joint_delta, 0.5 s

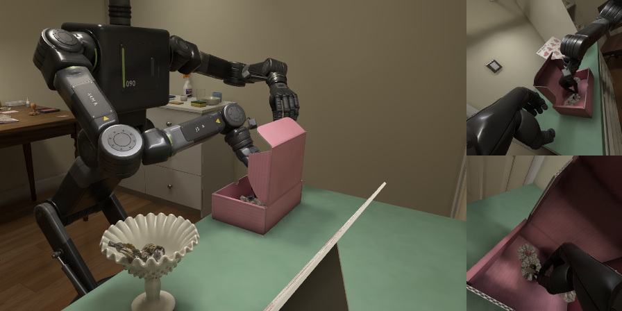R joints 53 11 -69 94 18 -89 69, 486 23 823, -4 0 -100, 100 -2 -4, 0, tips 16 39 124, 16 55 125, 7 45 64, -10 43 57, -22 41 52. L joints 37 72 -35 118 94 -45 -19, 437 234 981, 19 -24 -95, -60 74 -31, 40, tips 15 -19 124, 21 -75 125, 4 -74 125, -12 -75 122, -28 -77 109. Torso joints 298. Base. Camera 883 -808 1209, -48 83 -29, 86 51 3

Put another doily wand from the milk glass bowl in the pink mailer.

R483498492474487529500500t499503499i500497499m500500502r500499502l501499501 L500500500500501500499501t500501500i500501500m500500500r500500500l500500500 B500500500
